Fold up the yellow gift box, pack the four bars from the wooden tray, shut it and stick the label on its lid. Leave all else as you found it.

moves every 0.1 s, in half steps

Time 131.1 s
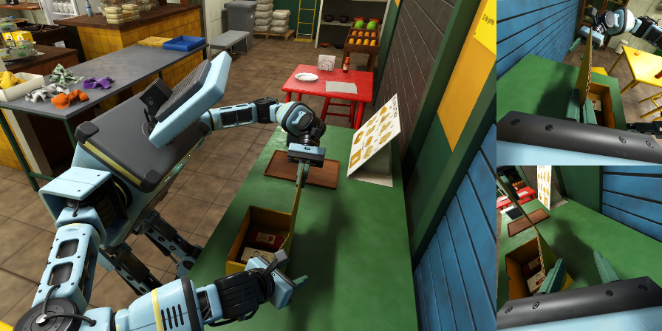C535 R527652365561548563572500431055e418628309 L536636422476547415404500527002e517627536

R461500547502448500500
R467500541502444500500e540514511
R477502545502444500500e552508517
R489502552500450500500 L508500500498494500500
R504504566500468500500
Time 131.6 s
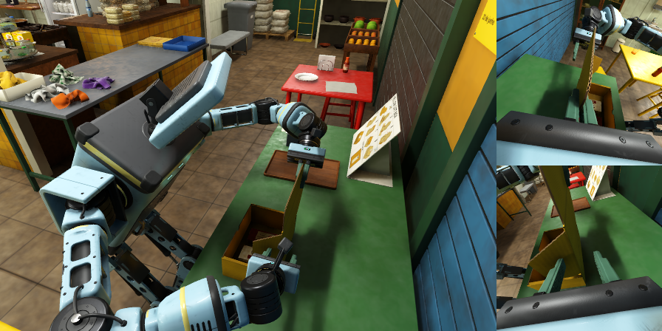C535 R521652377526547585596500471054e429632312 L536636422474548416405499530004e517628535

R516506576
R522506573
R522504561e532494517
R513502534
R504500510 L500500498
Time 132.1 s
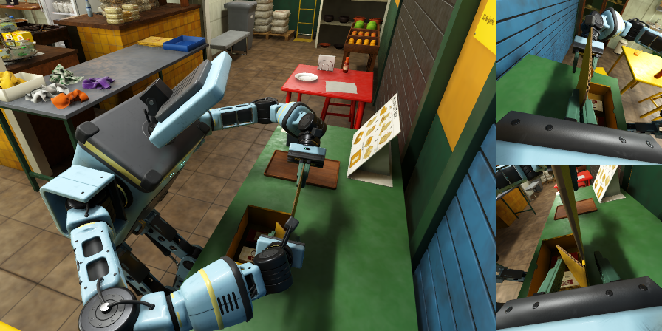C535 R524653392523547585596500474055e439632317 L536636422476547415404500527002e517628536

hold
hold
R506502498498500500460 L500500498500498500540
R510502498498500500460 L502498504500498500540
R510500498500500500460 L513490534500500500540
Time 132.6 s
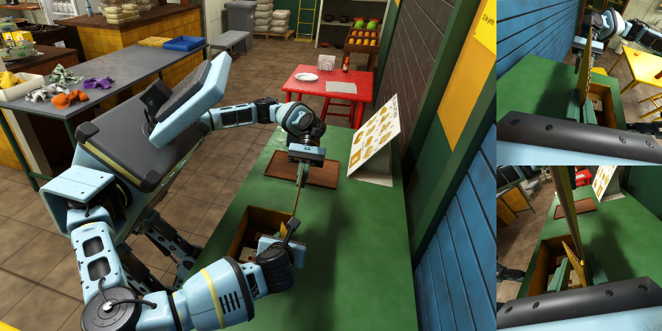C535 R525654391523547585596500474026e439632318 L537636423476547415404500527002e516628536

R508500496500500500467 L526480567500498500540e483496544
R506500498 L540478589498488500540e474492563
L555482599498476498540e464494575
L558502584500460500536e458496577
L562524568502446500500
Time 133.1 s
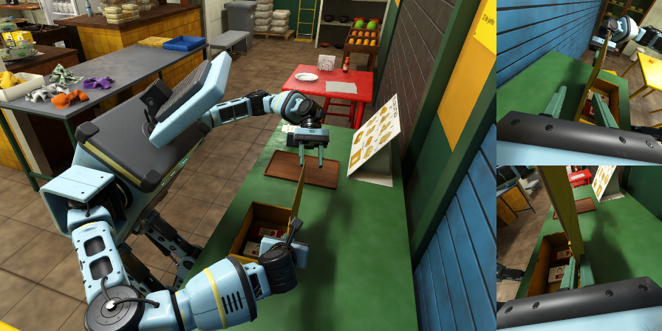C535 R526654391523548585597500474006e441632318 L549634446497547412400500503055e509626553

L555550551502442500500
L543566535500446500500
L518580507500458500500
L492574482500476500500
L463548467500504500500e504502496
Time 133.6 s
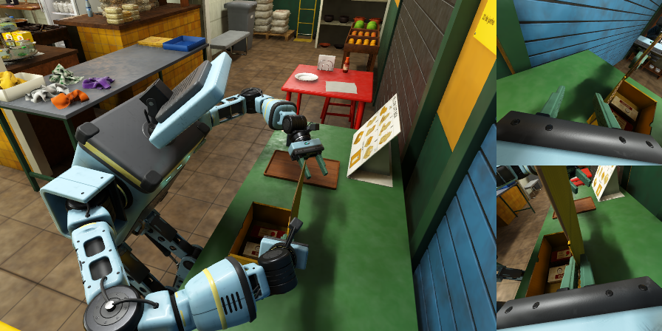C535 R526654391523548585596500474006e440632318 L555648450529545416406500467052e501628563

L439544460504532502500e514514484
L437540458506548500500e523538471
L443540462506556498500
L449538457504560498500
L454532445502558496500
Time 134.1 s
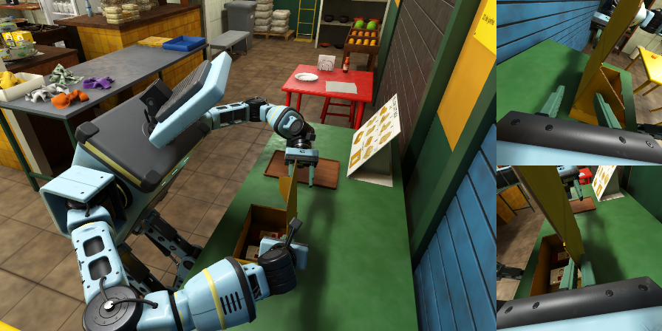C535 R526654390523548585597499474008e440632318 L541653442487547413401498514055e506635557

L464508435500538496500
R502500506 L468506423500518498500e534500437
L474502421
L480500435
L489500462500500498500
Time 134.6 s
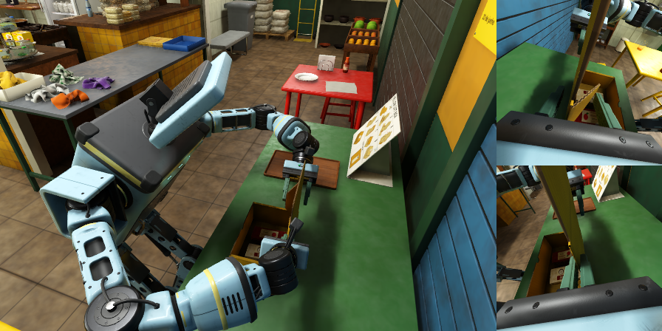C535 R527654391523547585597500474006e441632318 L534654424476547415404500527055e515637541

L496500486
hold
L500500500
L500500500500500500460
L504500498500500500460
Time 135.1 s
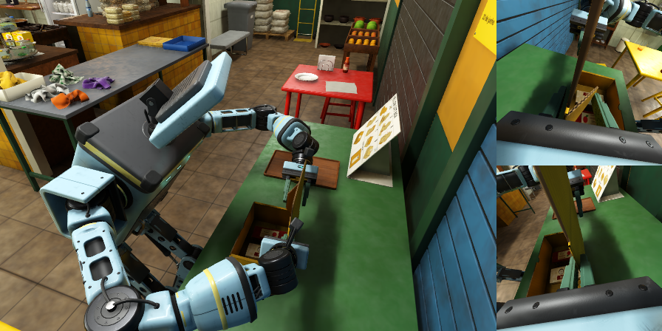C535 R527654391523547585596500473006e440632318 L534654424477547415404500526041e515637540

L510502498500500500460
L510502498500500500465
L506502498
R494496502502502494500 L502500498498498494500
R488496504502502486500 L494500500494498488500
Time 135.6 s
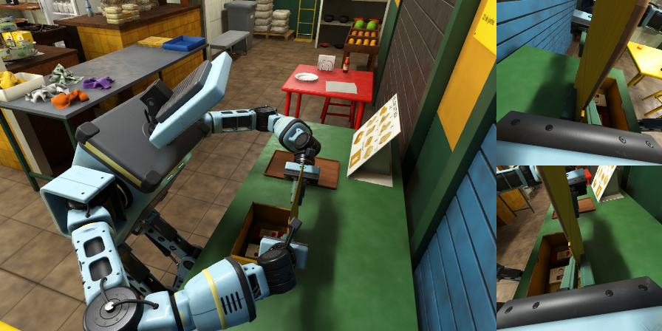C535 R526654391525547585596497474006e440632318 L535654423476546415404503528011e515638539

R480498507503500476500 L486500504487496480500
R476500509503498468500 L480502505481496475500
R472502511503498466500e457522481 L478502505477498473500e481516539
R470504513503496462500e458526483 L476504507475498471500
R468506513503494460500e458530485 L474506507475498467500
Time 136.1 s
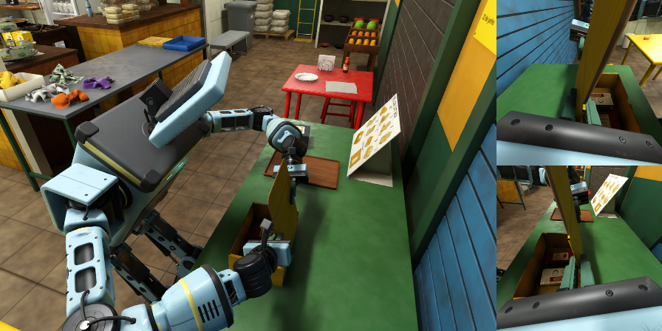C535 R520654393536536586591468475006e430637313 L528656425485537408409531528011e511641547

R468510513503494460500 L474510507475500467500
R470512513501494462500 L476510507475500469500
R470516513501492462500 L476512507475502469500
R470518513501490462500 L476512505475502469500
R472520511499490462500 L478514505475504469500
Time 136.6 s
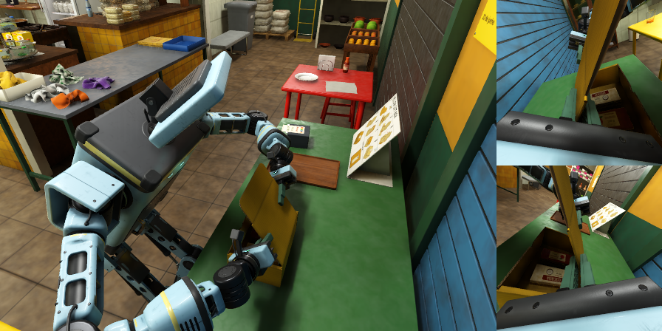C535 R512658395542521588575438479006e420648311 L521660427490524404425562524011e506650553

R474520511499490466500 L482514504477504473500
R478520511499492472500 L484512504479504477500
R484516508499492480500 L490508502484502482500e482534506
R490510506500494488500 L494502500488500490500
R494506504500496494500
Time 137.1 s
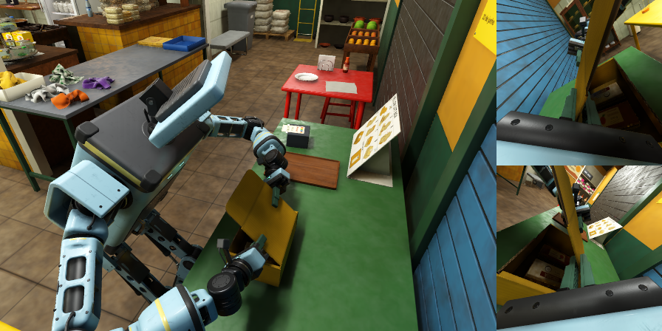C535 R509661396542514590563424482006e416656312 L517663428489517402438576520011e501659555

L500496498
hold
hold
L502496498492498500513
hold
hold
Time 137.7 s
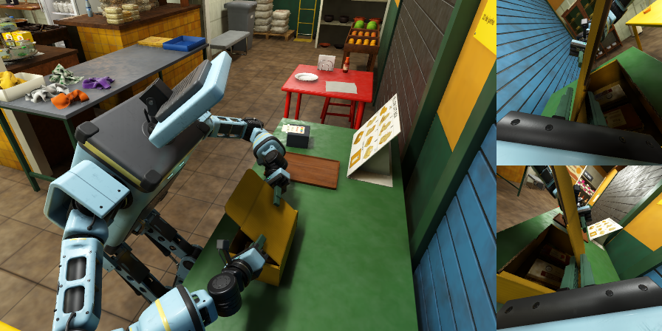C535 R508661396541513590563424482006e416656312 L518662428489515402439577518024e501660555

L498500500498500502500
L500498518
L507494550502500500500
L512488578506498500500
L517480594510496500500e456454571
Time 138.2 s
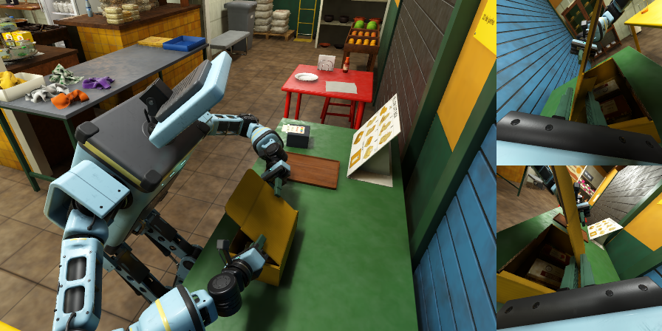C535 R508661397541513590563424482006e416656312 L519661440490517402438576520024e496659563

L514466580514490502500
L511448550522484505500
L507438524528480509500
L500446500530478509500
L496458482528480507500
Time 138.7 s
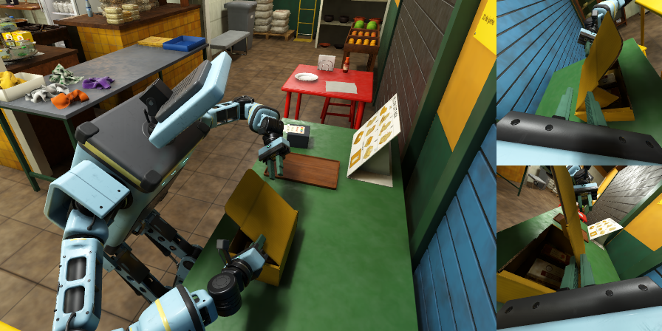C535 R508662397541513590563424482006e416656312 L521647449505539408430567525024e492640571

L493462474528482507500
L491458468534478507500
L487450458542472507500
L479450447544470509500
L470458437544470509500
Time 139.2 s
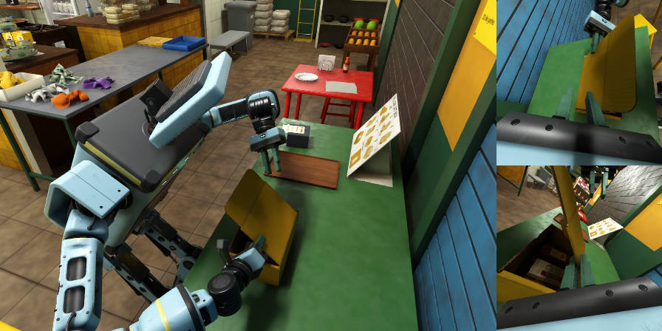C535 R508662397541513590563424483006e416656312 L518635437521569431419552528024e510626551

L460478427542476507500e550408353
L452496419536482507500e530420353
L448506415530486507500e512432356
L448510415526490507500
L454510427522492505500
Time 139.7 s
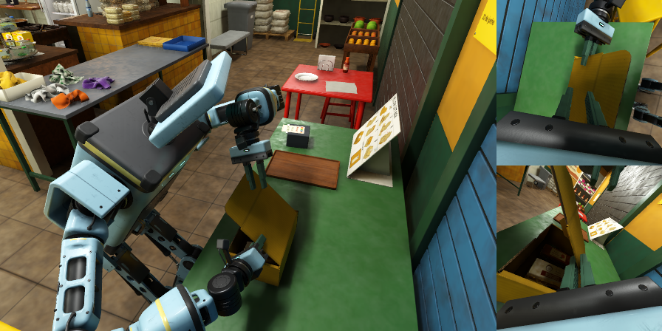C535 R508662397541514590563424483006e416656312 L506634417524587457412539529024e517605511

L464508443518494504500
L479502467510496502500
hold
hold
R500500500
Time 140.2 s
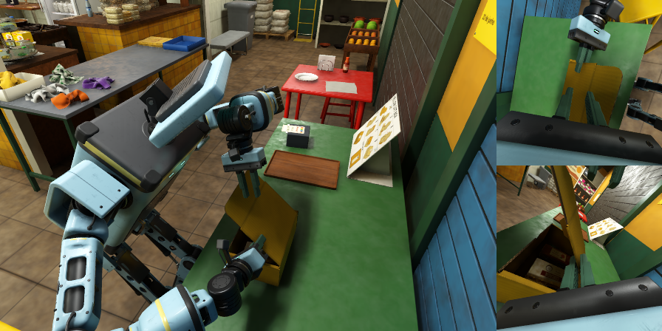C535 R508662397541514590563424483006e416656312 L501635409524591465411534529024e515602498

hold
L494508502500500500538
L482526512500502500500
L475544519
L476554515500502500500
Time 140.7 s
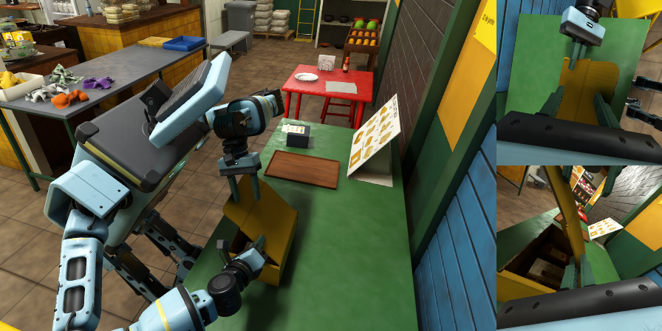C535 R508662397541514590562424483006e416656312 L498641411524591465411535530060e516604499

R500498500500500498500 L486560506e508524502
L500566502e508526502
L518564496502500504500
L532558491504500510500
L538548487506500518500
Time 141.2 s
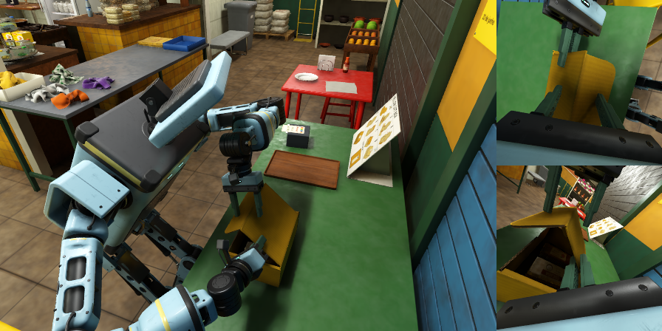C535 R509662396542514590562424483006e416656312 L500656411517593467409528531063e519613500

L536538489511500528500
R496498502500498496500 L526530491509500524500
R490504504498498488500 L510526498502500502500
R486510506495498480500 L498526502496500482500
R484512508493496474500 L494528504491500474500
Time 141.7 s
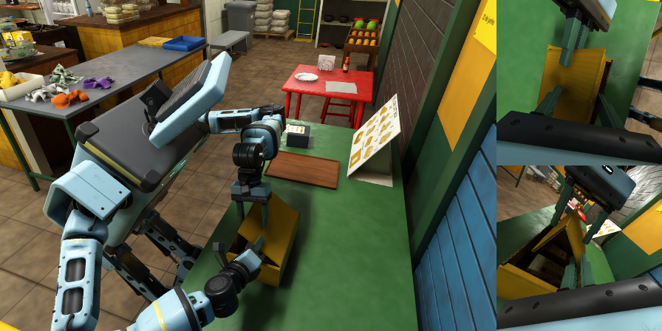C535 R507664397544513589554417485006e414658312 L502664410512594469408522532063e520619499

R484514508491496474500 L494528504489500474500
R486516508493496476500 L496526502491500474500
R488514508493496478500e486534510 L498524502491500476500
R488512506496496482500 L498520500493500480500e500494496
R490508506496498488500 L502514500496498486500
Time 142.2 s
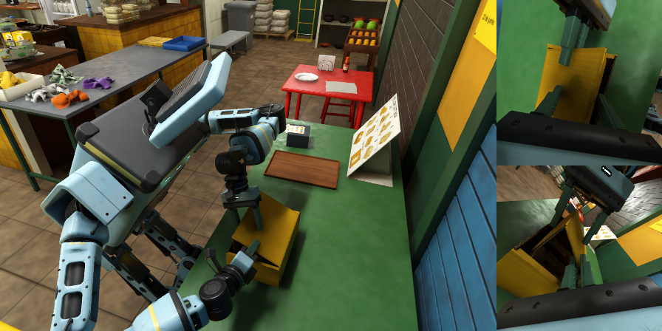C535 R505668397546510588537407491006e410665314 L500670411530588463414542530063e520619499

R494504506498498494500 L504506500
L506500498498500496500
L506500498
hold
R496498504500498498518 L504500498500500498507
hold
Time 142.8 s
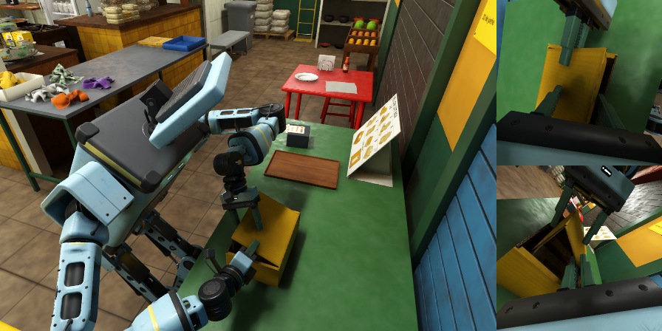C535 R505668397546510588535407492009e410665314 L500671411531587462415543530063e520619499

hold
R500502502 L504500500498498498497
hold
L502500500500500500500
L502502498500500500496
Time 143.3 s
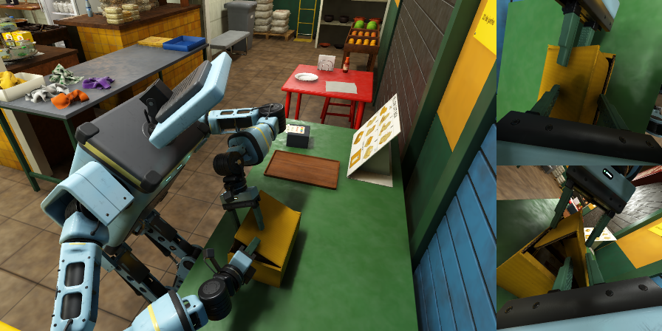C535 R504668398545510589535407492024e410666314 L501670411532587462415544529071e520619499

L502502498500500500509
R492498492502500500500
R469494475502504500500e452504497
R453482455502510502500e426492492
R456464443502518512500e423456480
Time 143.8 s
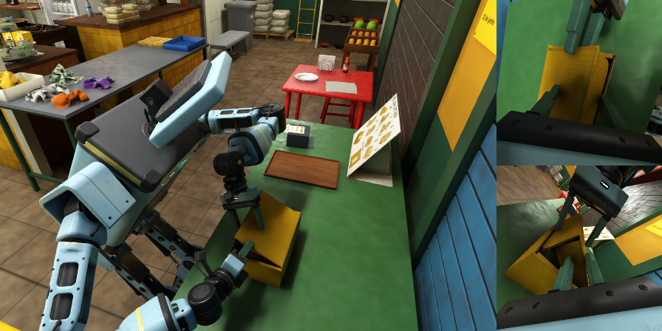C535 R499666392549509587535407490024e401665313 L501670411532587462415544529071e520619499

R470452437501522522500e435420472 L498504500502500506500
R484452432497524534500 L494508502509500524500
R494462434495526540500 L490512502513500540500
R496478438493526544500 L490514502515500546500
R496492440491526546500 L490514502515500544500
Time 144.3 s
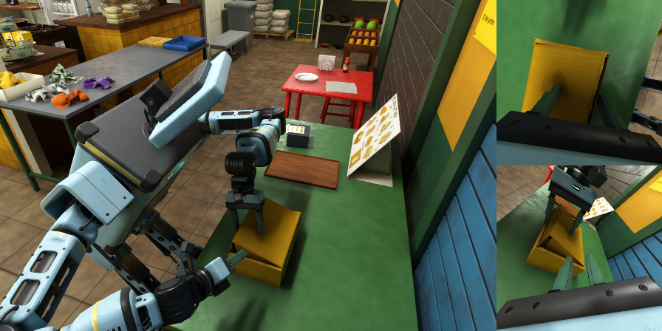C535 R494656375561530574560422483024e388643307 L499672411510595470407520531070e520623500

R496498442491526544500 L492522502513502540500
R494500442491526544500 L494526502511502534500
R494502444491526544500 L496524500507500522500
R495500454493522536500 L498520500504500510500
R497498476496510518500
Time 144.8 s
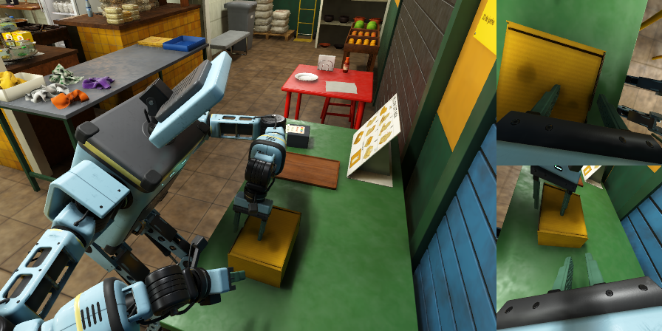C535 R493656360557560556581448472024e388637307 L498677412486596477406494533070e521630499

R500500494498502506500
hold
hold
hold
L500484510
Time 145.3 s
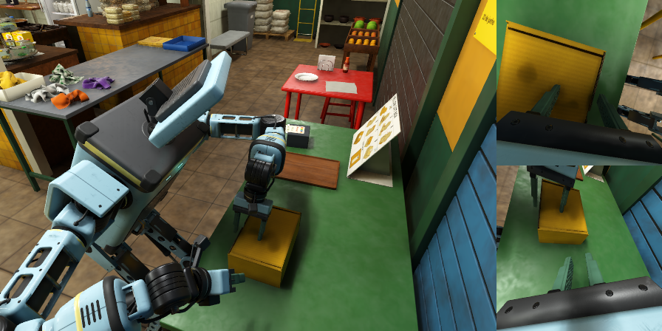C535 R492656360556562555582450472024e389638307 L498677412487596477406494533070e521630499

R500500500 L505460520e500472518
L509448522e501468522
L507454520
L502474512
hold
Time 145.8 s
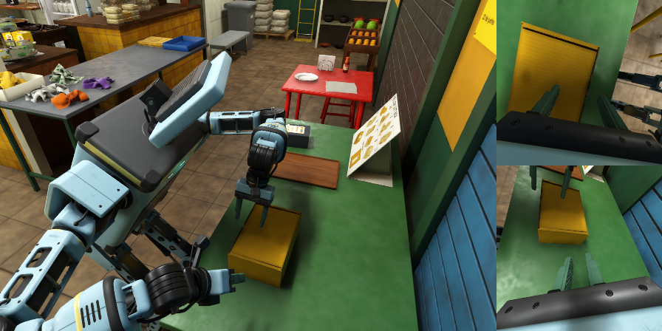C535 R492656360556561555582450472024e389638307 L499667416486596478406493533070e521624504

hold
hold
B499501501
B497504502
B495509504
B493513507
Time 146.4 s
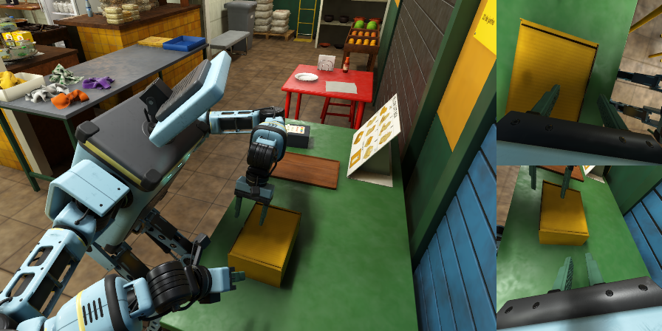C535 R493656361556561556582450472024e389638309 L499667418486596478406493532070e520624506

B490517510
B487521512
B485525514
B484528515
B482531517
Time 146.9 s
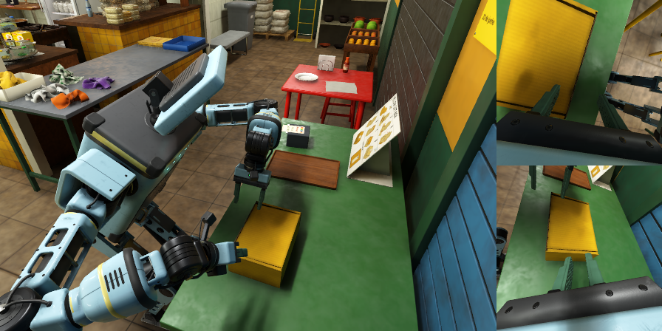C535 R494656381553561558583450476024e393638322 L498667438487596477404493528070e514624526

B480533518
B479534520
B479536520
B478537521
L502500500 B478537521
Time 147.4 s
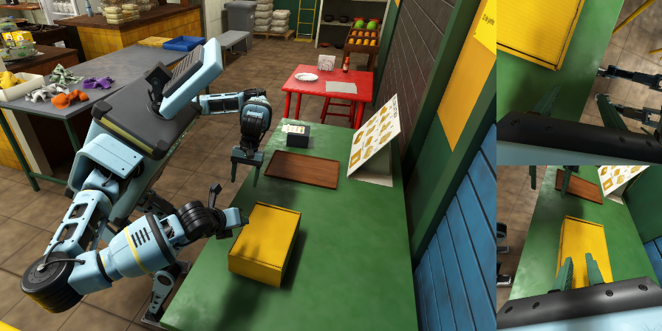C535 R494656410549561562585450483024e398638344 L494667467488596476402493520070e504624556

B478536520
B479535519
B480533519
B481532518
B482530517
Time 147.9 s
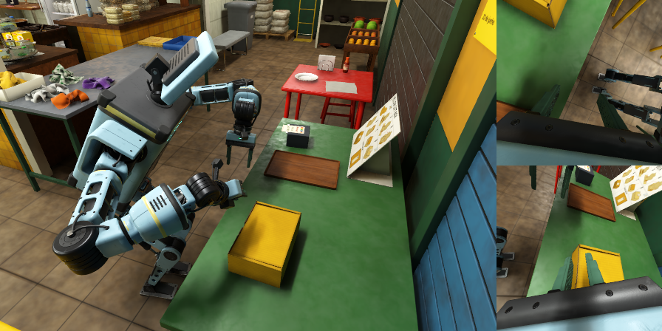C535 R492656439544562566586450489024e402638366 L488667496490596475401493513070e491624586

B484527515
B486523513
B489519511
B491515509
B493512506
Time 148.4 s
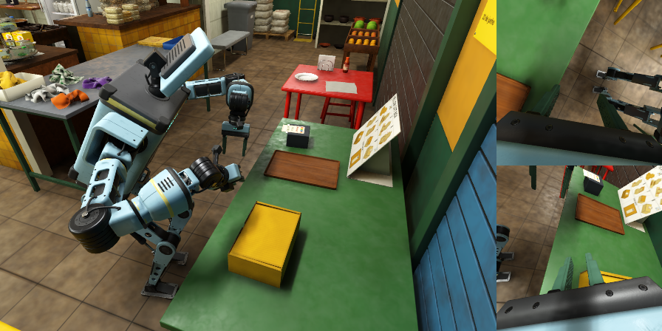C535 R490656458541562567586450493024e403638380 L483667514491596475401493508070e481624604

B496508504
hold
hold
hold
hold
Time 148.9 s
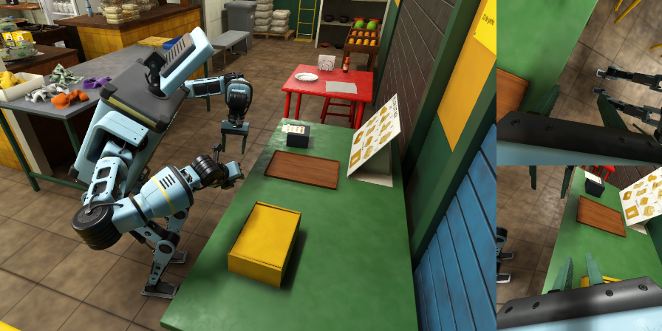C535 R490656460540561568586450494024e403638382 L482667516492596475401493507070e480624606

hold
hold
hold
L519500531500500490464
L540502565501500478500
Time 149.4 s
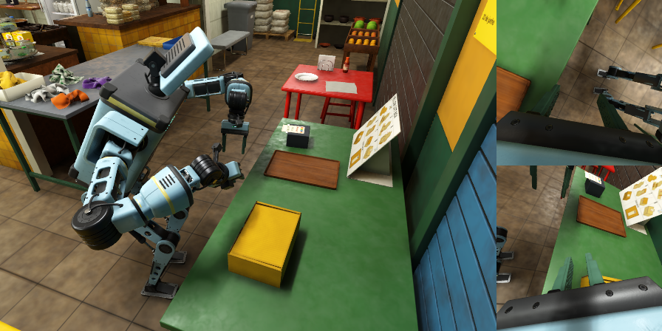C535 R490656460540561568586450494024e403638382 L483667519495597475400496508069e479624609

L554502587503500472500
L560500594503500470500e470492583
L561500597503500468500e462492590
L561500597504500466500
L561500597503498468500
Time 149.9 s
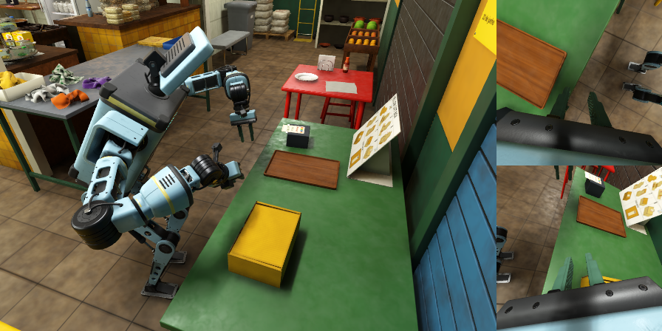C535 R490656460540561568586450494024e403637382 L499667545523595478404525508034e470623632

L561498599503498468500
L561498599504500466500
L561498599504500466500e440508572
L559498596503500468500
L561496597502500467500
